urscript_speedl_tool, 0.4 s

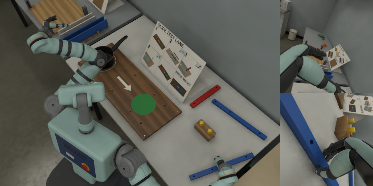R 306 1423 490, 35 93 12, -32 0 95, 22, tips 13 21 105, 20 55 106, 6 56 105. L -452 905 1040, 67 31 67, 72 -8 -69, 81, tips 13 10 103, 18 -89 104, 3 -89 105. Base. Camera 2259, -6 83 56, 100 8 0

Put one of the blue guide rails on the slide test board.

speedl(in_tool([0.000, 0.000, 0.000, 0.00, 0.00, 0.00]), a=5) # right
rq_move(238) # right
set_thumb([0.002, 0.018, -0.005]) # right
set_index([-0.002, -0.010, -0.002]) # right
set_middle([-0.001, -0.005, -0.001]) # right
speedl(in_tool([0.000, 0.000, 0.000, 0.00, 0.00, 0.00]), a=5) # left
rq_move(0) # left
set_thumb([0.000, 0.000, 0.000]) # left
set_index([0.000, 0.000, 0.000]) # left
set_middle([0.000, 0.000, 0.000]) # left
set_base([0.000, 0.000, 0.000])
